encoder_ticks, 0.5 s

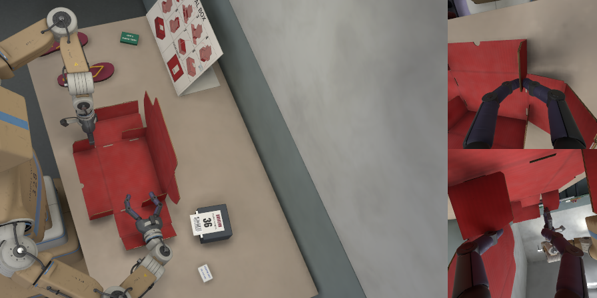R joints 72 47 -110 81 3 49 -15, 416 -129 103, 0 97 -24, -96 7 27, 67, tips 0 -42 146, 0 42 147. L joints 97 29 -102 125 -68 -3 95, 304 138 84, 1 -21 -98, 0 98 -21, 0, tips 0 7 146, 0 -7 146. Torso joints 468. Base. Camera 234 -587 1760, 29 30 -91, 93 -32 19
2866,2583,799,2974,2080,2610,1876,67,0,-42,146,0,42,147,3157,2380,884,3474,1280,2014,3129,0,0,7,146,0,-7,146,468,0,0,2048

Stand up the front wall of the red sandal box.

2861,2576,801,2960,2078,2617,1883,72,0,-46,146,0,42,147,3147,2354,874,3397,1275,2025,3079,0,0,-18,130,0,30,119,468,0,0,2048
